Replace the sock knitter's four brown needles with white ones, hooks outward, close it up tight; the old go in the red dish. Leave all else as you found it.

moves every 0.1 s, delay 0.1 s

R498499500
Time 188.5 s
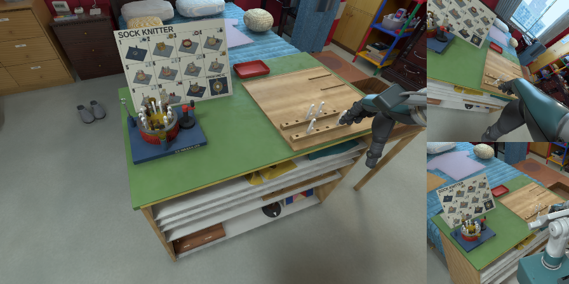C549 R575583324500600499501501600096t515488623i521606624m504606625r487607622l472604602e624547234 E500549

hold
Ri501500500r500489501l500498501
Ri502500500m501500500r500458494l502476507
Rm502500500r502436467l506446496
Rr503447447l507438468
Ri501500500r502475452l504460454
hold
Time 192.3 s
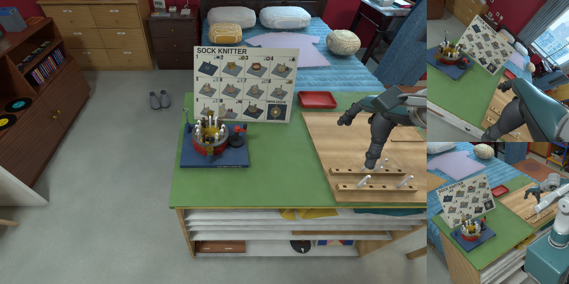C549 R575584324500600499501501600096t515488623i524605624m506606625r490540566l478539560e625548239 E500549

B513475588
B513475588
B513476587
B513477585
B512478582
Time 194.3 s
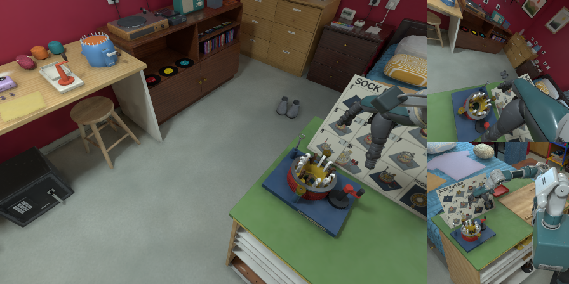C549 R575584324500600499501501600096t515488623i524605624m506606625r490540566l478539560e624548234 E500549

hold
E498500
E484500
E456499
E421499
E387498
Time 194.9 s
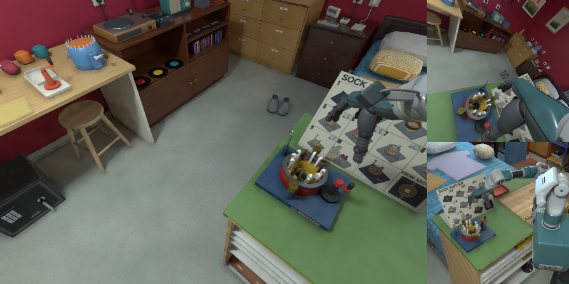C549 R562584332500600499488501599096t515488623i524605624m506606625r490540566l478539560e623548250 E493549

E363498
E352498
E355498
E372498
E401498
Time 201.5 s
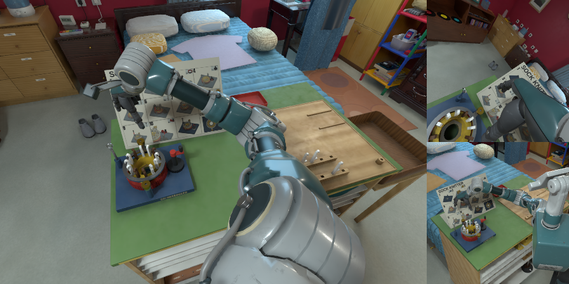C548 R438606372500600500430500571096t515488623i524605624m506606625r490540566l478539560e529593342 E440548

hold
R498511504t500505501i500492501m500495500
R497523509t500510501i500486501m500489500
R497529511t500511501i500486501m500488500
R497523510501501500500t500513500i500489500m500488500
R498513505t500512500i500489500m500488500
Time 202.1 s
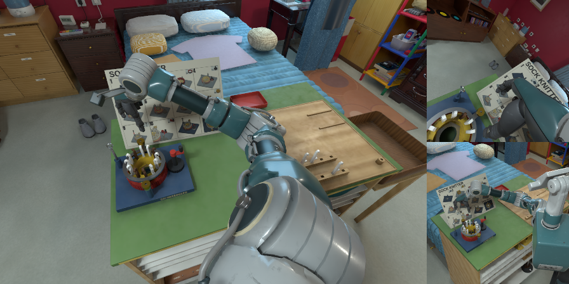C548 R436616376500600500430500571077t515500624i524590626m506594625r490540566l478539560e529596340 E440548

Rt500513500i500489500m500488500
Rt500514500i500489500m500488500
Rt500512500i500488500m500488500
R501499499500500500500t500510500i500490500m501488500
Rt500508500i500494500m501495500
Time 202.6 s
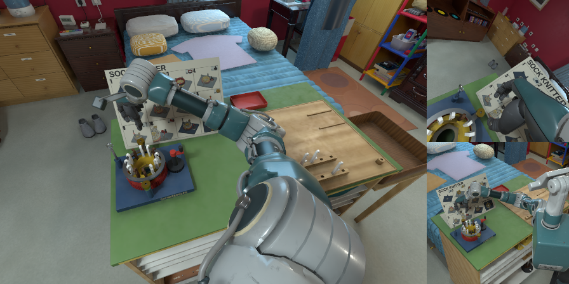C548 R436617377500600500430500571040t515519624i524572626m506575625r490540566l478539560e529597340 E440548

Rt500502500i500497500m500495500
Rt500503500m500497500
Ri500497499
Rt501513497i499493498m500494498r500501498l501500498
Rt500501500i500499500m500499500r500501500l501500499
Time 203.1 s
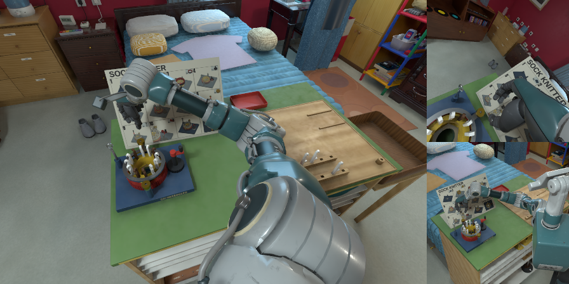C548 R436617377500600500430500571028t515525624i523567625m506569625r490540565l478539560e529597340 E440548

Rt500499500i500502500r500500501
Ri501504501l500500501
hold
Rm500501500
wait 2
R499512498
R499525498
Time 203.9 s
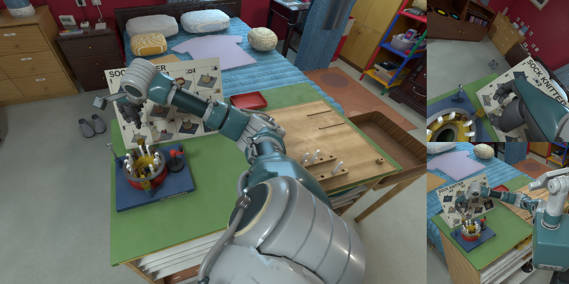C548 R436617377500600500430500571030t515524624i524569625m506569625r490540566l479539560e529597340 E440548

R499534497
R499532498
R499530498
R500527498
R500523498
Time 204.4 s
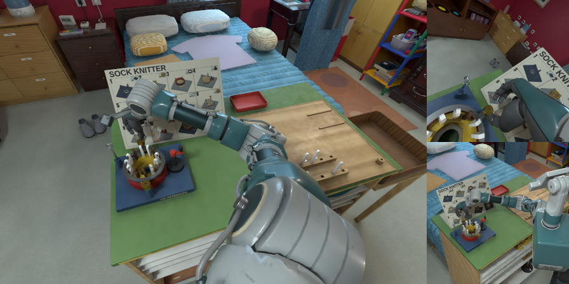C548 R436632376500600500430500571030t515524624i524569625m506569625r490540566l479539560e531602337 E440548

R500519498
R500511499
hold
hold
hold
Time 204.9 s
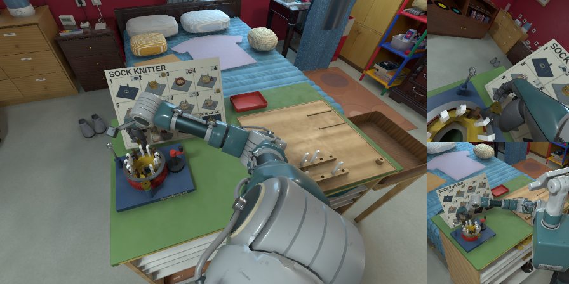C548 R436640376500600500430500571030t515524624i524569625m506569625r490540566l479539560e531604335 E440548

Rt500504500i500495500m500495500
hold
Ri500495500m500495500
Rt500504500i500495500m500495500
Rt500499500i500495500m500495500
Ri500495500m500500499
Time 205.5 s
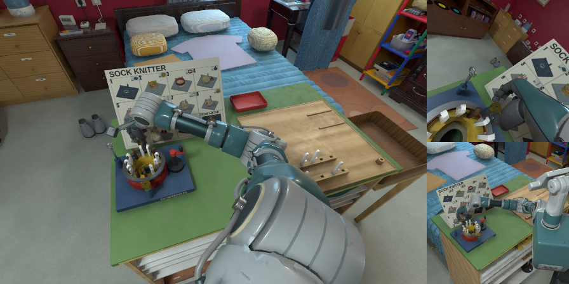C548 R436639376500600500430500571021t515527624i524562626m507564626r490540566l479539560e531604335 E440548

R500500498500489500500t500506499i499497499m500496498
R501500498500469500500t502521494i498492497m499491496r500500497l500500498
R501499498500453500500t503528490i497488495m499486494l501500497e510475514
R501499499500449500500t502529489i498486494m499485494r500500497
R500498500500452501500t501530488i497484494m499483493r500500497l501501497
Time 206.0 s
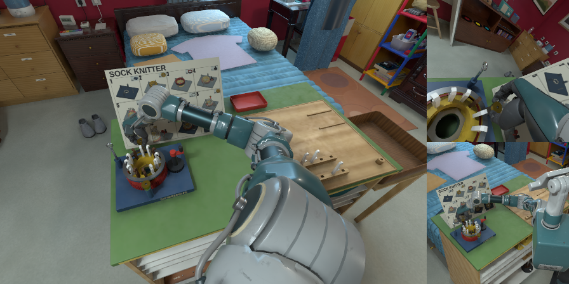C548 R436640376501600500403501526016t518530624i523560625m506562625r490540564l479539557e534597339 E440548

R500498500501467501500t500531487i497483493m499483492r500500497
Rt500532486l501500498
Ri498484494m501486493r500500497l500500498
R500498500500500501500
Rt498532486r500501497l500500498
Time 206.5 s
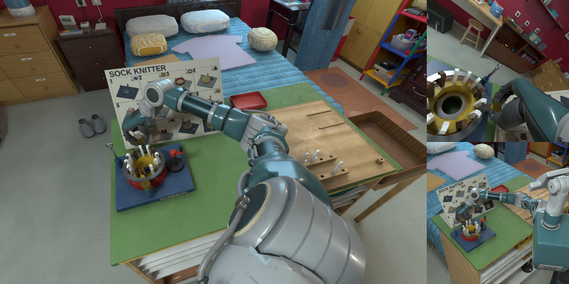C548 R436640376500600500400500497016t518530624i524559625m507561625r490540560l479540554e531596340 E440548

Ri497485493l500501498
R500499500500491500500t497528489i497487495m498487494r500501498
R500499501500471499500t497524491i498489496m498488495r500501498l500501498
R500499501501454499500t497521492i499490496m499489495l500501499
R500499502501446500500t497519493i499491496r500501499l500501499
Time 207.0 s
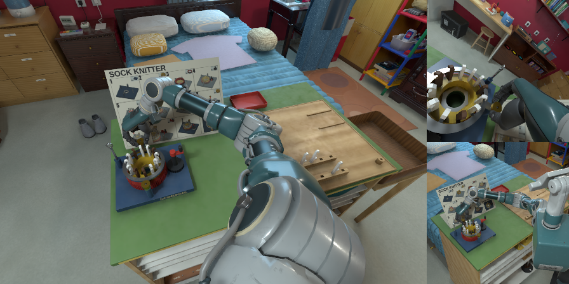C548 R436640376501600500404501473016t517530624i524560625m505562625r490541557l478541552e527596341 E440548

R500499501501444501500t496518494i498492497m500490496r499502499
R500499501500444500500t496517494m500491496
R499499501500454500500t495516495
R499498500500474500500t495515495
hold
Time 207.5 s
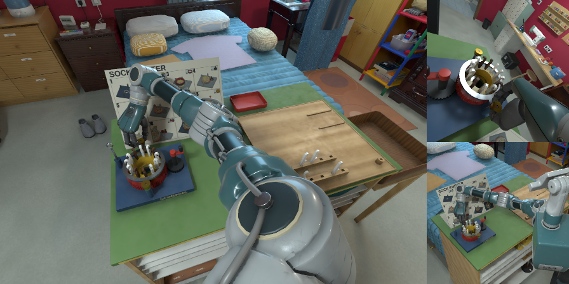C548 R436640377500600499459499409017t517530624i524561625m507563625r490543556l478542551e498588343 E440548

hold
Rt496514496i498492498
Rt497511497i499493498m499492497
Rt499504499i500498499m500497499
R498499500501503500500t500500499i500501500m500501500
R498499500501520500500t500499500m500501500
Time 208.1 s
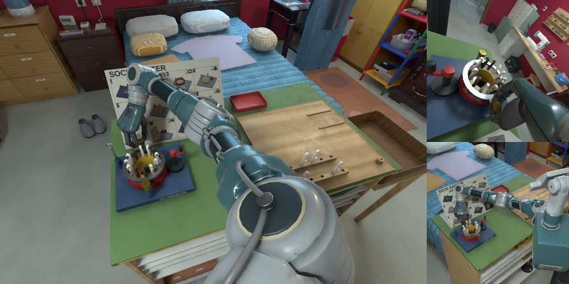C548 R436640376500600499459499409019t517529624i525562625m507564625r490543556l478542551e497588342 E440548

R499499500501541500500t499498500i499502500m500502500
R501499499500554500500t499498500i499502500m500502500
R502499499500557500500t499497500i499503500m500504500
R501498498500556501500t500498500i500502499e557507496
R500498497500555501500e548504494
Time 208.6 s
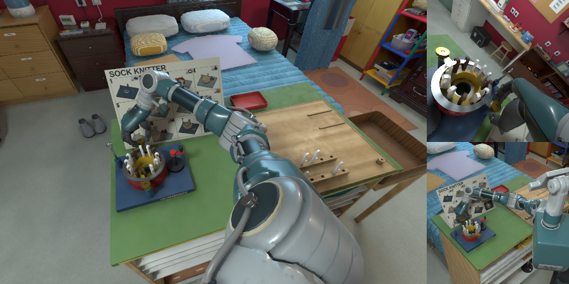C548 R436640376501600500409501459026t516526624i524566626m507568625r490543556l478542551e518596341 E440548

R499498497500554501500e531517486
R499499497500554501500i500502500r500498504l501498502e512534477
R500499498500555501500t499499501r500499504l501497503e501536476
R501499499500555501500r500498507l500499504
R501498500501541500500i500501500m499500500r500500504l500499503
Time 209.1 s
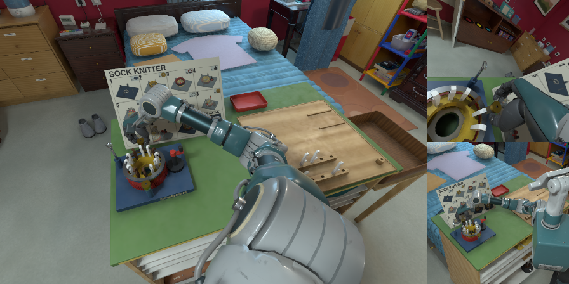C548 R436639376500600499418500557029t515524624i524568625m507569625r490541560l478539554e531608332 E440548

R500499499501521500500r500500504
Rr500500502l501500502
Rr500500502l501500502
Rr500500502
Rt500506500i499497501m500496500r500499502l500500503
Rt500507500m500495500
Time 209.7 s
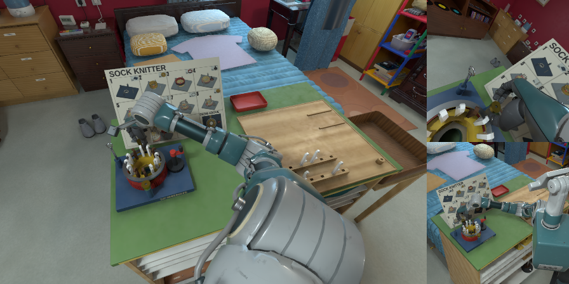C548 R436639376500600500430500571030t515524625i524569625m506569625r490541565l479539557e529610331 E440548

Ri500496500m500495500
Rt500501500i500494500m500495500
Ri500494500m500499500
Ri500497500
Rt501510498i500498499m500497499
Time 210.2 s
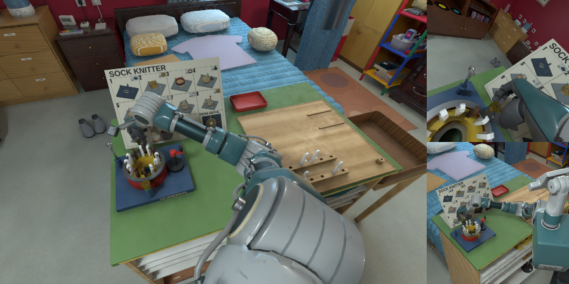C548 R436639376500600500430500571022t515527625i524563626m506564626r490540566l478539560e529610331 E440548

Rt501516496i499496498m500494498r500500497l501500497
R501499498500494500500t501514496m500495498
R501500499500474500500t501514496i499495498m500494497r500500497
R500500499500455500500i499494498m500493497r500500497l501501498
R501499499501446500500t501514496l501501498e501481514
R500499499501445500500t500516495i499492498m500492497r500500497l501501498
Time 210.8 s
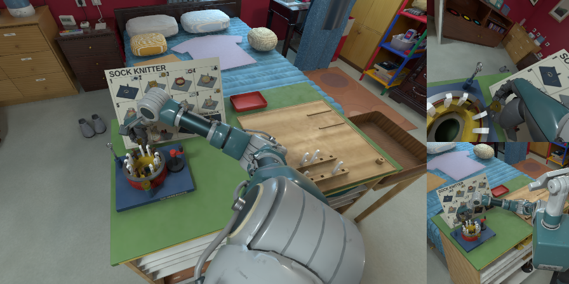C548 R436639376501600500407501538019t516530625i524564625m506564625r490540562l479540556e531604335 E440548

R500499498500445500500t500517495m500491497r500500497l500500498
R500499498500444500500l500500498
R500500498500443501500r500501497l500500498
R501500498500443501500t500518494l500501498
R501500498500443500500
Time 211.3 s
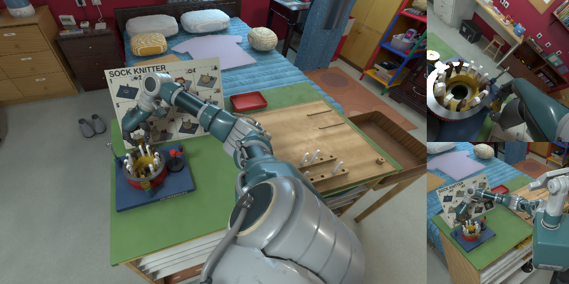C548 R436639376500600500416500446018t516530625i524563625m506564625r490540558l479540553e513597340 E440548

R501500497501448499500
R501499497501467500500r500501499l500501499
R501499497500487500500
hold
R501500498501500499500r500501499
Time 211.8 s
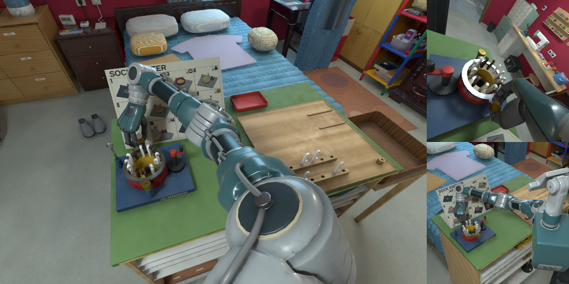C548 R437639376499600499460499408018t515530625i524562625m506563625r490542557l478542551e498590341 E440548

hold
Rt502518495
Rt501509498i499497499m500496499
Rt500499500i500501500m500501500r500499500
R501500498500514500500
R501500499500535500500t500499500i500502500m500502500
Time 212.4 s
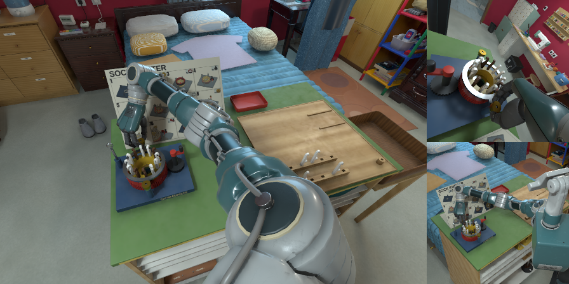C548 R436639376500600500460500408021t514528625i524563625m506564626r490542556l478542551e499590341 E440548

R502500499500551500500t500499500i500502500m500503500
R501499499500557500500t500497500i500503500m500504500
R500499499500557501500t501496500i500505500m500504500r500499504l500499501
R500498499500557501500t501497500i500504500m500502500l501498505
R500498498500556501500r500499507l500498504
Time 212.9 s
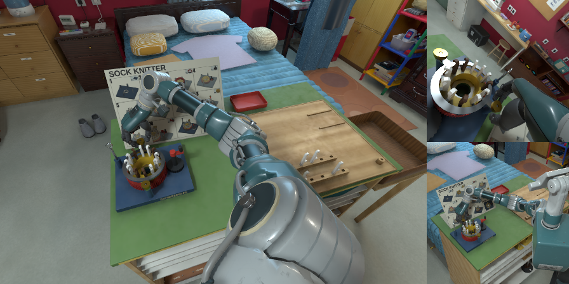C548 R436640376501600500407501463028t514525625i524567625m506568626r490541557l478542551e521600339 E440548

R499498498500555501500l501498506e522519484
R499499499500555501500r500499503e506526481
R499500499500556500500r500500502l501499504
R500498499501545500500r500500502l500500502
R500498499501524501500t500501500
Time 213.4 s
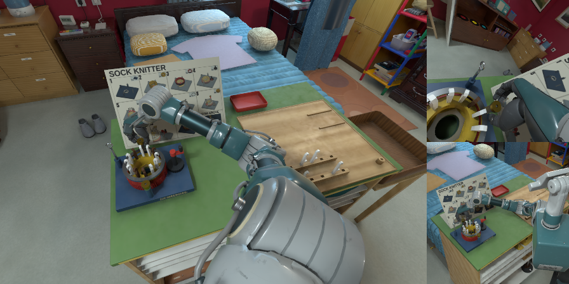C548 R436639376500600499421501562031t515524625i524569625m506569626r490540564l479539559e529610331 E440548

R500499499501508500500
Rr500500501
hold
Rt500504500i500497500m500496500
Rt500506500i500495500m500494500
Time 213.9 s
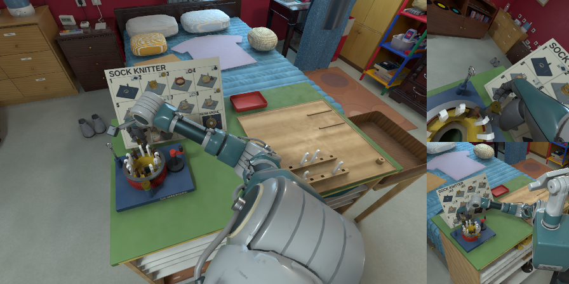C548 R436639376500600500430500572030t515525625i524569625m506569626r490540566l479539560e528611330 E440548

Rt500506500
Rt500501500i499495500m500494500
Rt500500499i499495500m500494499
Ri500497500m500499499
Rt501511497i500498499m500497498r500501499
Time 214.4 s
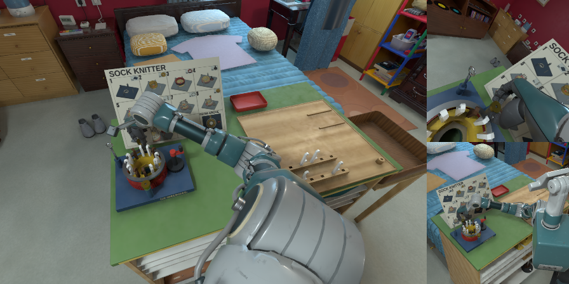C548 R436639376500600500430500572021t515526625i524563626m506562626r490540566l479539560e528611330 E440548

Rt501518495i499496498m500495497r500500497l501500498
R501499498500496500500t502522494i499493498m499492497
R501499499500478500500i499492498m499491497r500500497l501500497
R500499499500458500500t502518495r500500497l501500497
R500499499500447500500i498491497e503480514
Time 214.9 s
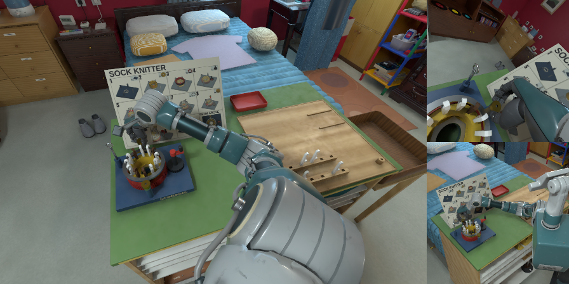C548 R436639376500600500418500557018t515530624i524564626m506563625r491540563l479539557e530610331 E440548

R500499499500446500500r499500497l500500498
R500499498500445500500r499500497l500500498
R500499498500444501500
R500500498500443501500r500501497l500501498
R500500498501443501500
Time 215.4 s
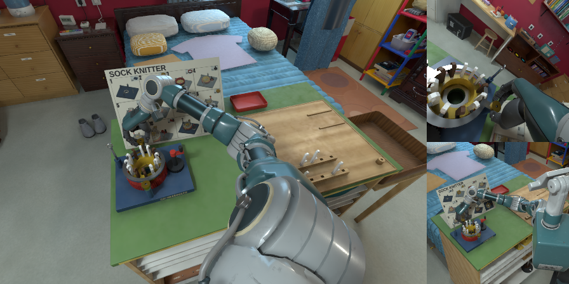C548 R436640376500600500409500458018t516530624i523564625m506562625r490540558l479539553e519600339 E440548

R500499498501443500500
R501499498501445500500t500518495r500501499l500501499
R501499497500463500500
R501499497500484499500
R501499498501497499500m500494497r500502499l500501499
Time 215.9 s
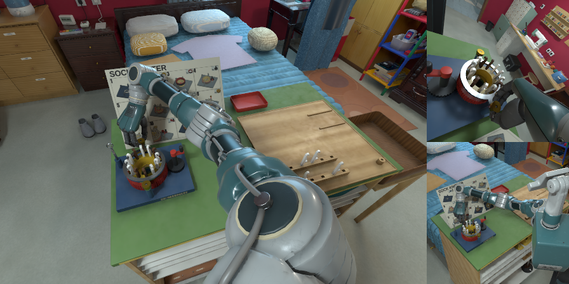C548 R437639376500600499460499408018t515529625i523563625m506561625r490541557l478541552e498590341 E440548

R501499498
R501499498501500500500
hold
hold
Rt500510497i500495498m500496498
R501499498500504500500t500501500i500499500m500499500
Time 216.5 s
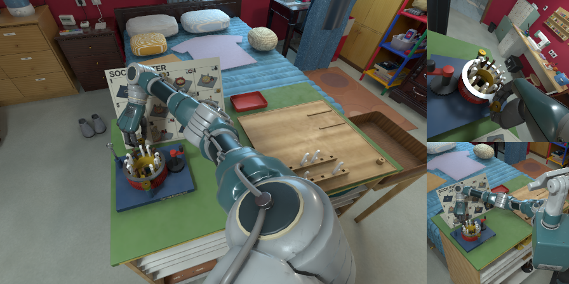C548 R436639376500600500460500408018t515530625i523563625m506562625r490543556l478542551e497589341 E440548

R501500498500522500500t500499500i500501500m500501500
R501500498500542500500t500499500i499502500m500502500
R502500498500554500500t500499500i500503500m500503500
R501499499500557501500t501498500i500503500m500503500
R501498499500557501500t501496499i500504500m500505499r500499502l500499501
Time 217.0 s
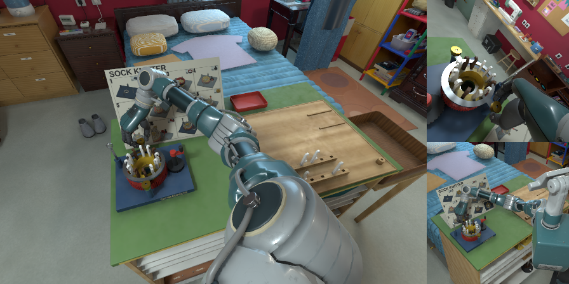C548 R436640376501600500412501452025t515527625i523567625m506566626r490543556l478542551e517599339 E440548

R500498499500557501500r500498506l501498505
R500499499500556501500t500499500i500502500m500503500r500499505l500499504
R500499499500555501500r500499503l500499503e521512489
R500499498500555501500r500500502l501498503
R499499498500553501500l501498503
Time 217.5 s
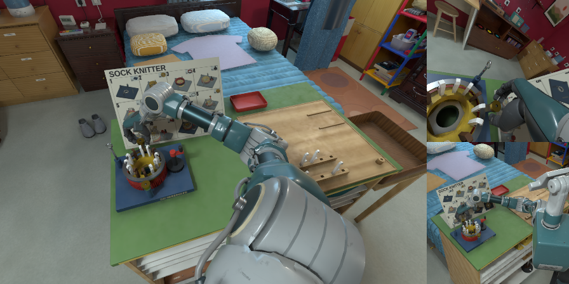C548 R436639376500600499411501545031t515524625i523569625m506570625r490541561l478539556e532605334 E440548

R500499499500537501500r500500502
R500499499500517500500r500500502
Rl500501501
Rr499500502
Rm501499500l500501501
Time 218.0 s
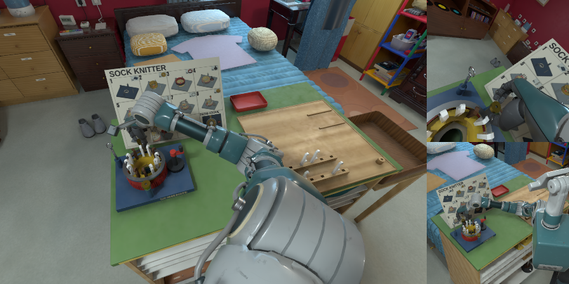C548 R436639376500600500430500571030t515524625i523569625m506570625r490541564l479539559e530609331 E440548

Rt500507499i500496500m501495500r500499502
hold
Rt500506500i500496500m500495500
Rt500499500i500496500m500495500
Ri500496500m500499500
Ri500495500
R501500499501490500500t500507498i500499499m499497498
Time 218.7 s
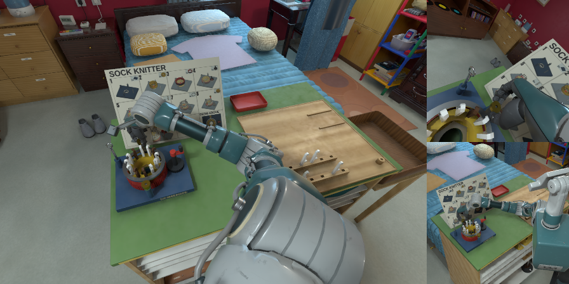C548 R436639376500600500430500571022t515527625i523564626m507565626r490540566l479539559e530609332 E440548

R501500498501470499500t501513497i499496498m499494497r500500497l500500498
R501500499500453499500l501500497
R501499499500446500500t500512497i499495498m500494498r500500497e498482513
R500499500500445501500t499513496i499493498m500492497r500500497l501501497
R500499499500444501500t499515496i499492498r500500497
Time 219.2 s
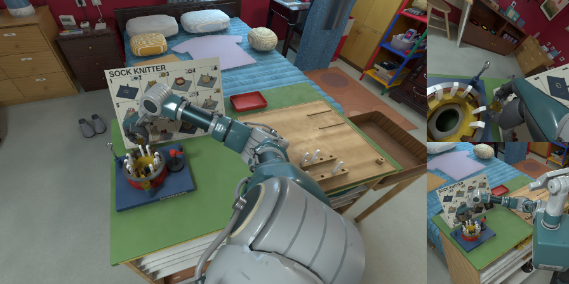C548 R436639376501600500401501516019t517530624i523564625m506564625r490540563l479539556e530602337 E440548

R500499499500443501500i499492498m500491497r500500497l500500498
R500499499500443501500r500500497l500500498
R500499498500443500500t498516495l500500498
R500500498500443500500r500501497l500501498
R500499498500451500500
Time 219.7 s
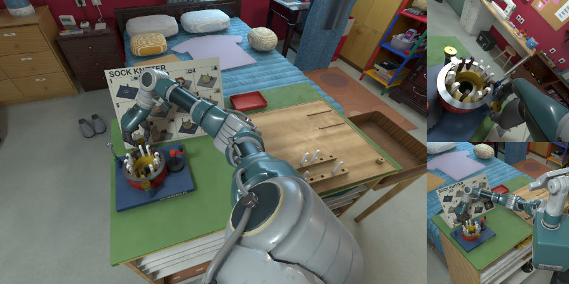C548 R436639376500600500431500428018t516530624i523563625m506564625r491540559l479540553e506593341 E440548

R500498498500470500500
Rr499501499l500501499
hold
Rt498514496i499493498m500492497r499501499l500501499
Rt498510497i500495499m500494498r500501499
